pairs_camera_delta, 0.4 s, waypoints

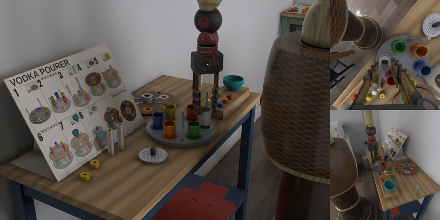R 130 -12 1332, 1 91 41, -98 9 -18, 40. Camera 1448, -1 -91 -41

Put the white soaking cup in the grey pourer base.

position x=-1 y=+1 z=+2 grip=-3
